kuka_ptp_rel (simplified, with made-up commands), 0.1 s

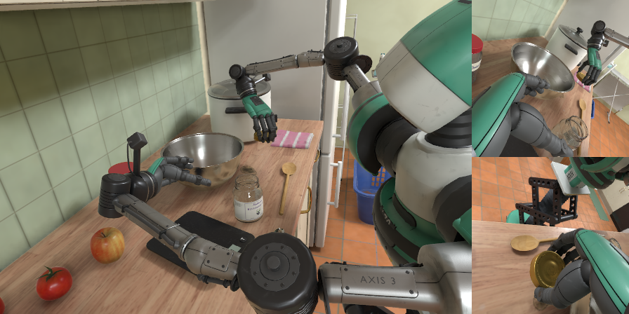R joints 0 117 -11 76 144 -108 -141, 326 -530 117, -1 0 -100, -57 82 0, 59, tips 15 11 124, 21 85 125, 4 86 125, -13 79 122, -28 82 109. L joints 89 -3 -68 37 138 -78 -3, 499 -181 174, -82 -44 -36, -47 88 0, 96, tips 15 12 123, 21 -106 124, 4 -106 125, -12 -107 121, -28 -104 102. Torso joints 231. Camera 365 471 525, 5 -90 -44, -100 -3 -6

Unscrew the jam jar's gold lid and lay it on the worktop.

R: PTP_REL {A1 -1.79, A2 -1.35, A3 -0.06, A4 -0.46, A5 -0.82, A6 1.60, A7 -1.04}
R: GRIP(44.4)
L: PTP_REL {A1 0.03, A2 -0.07, A3 0.00, A4 -0.18, A5 0.02, A6 -0.09, A7 -0.06}
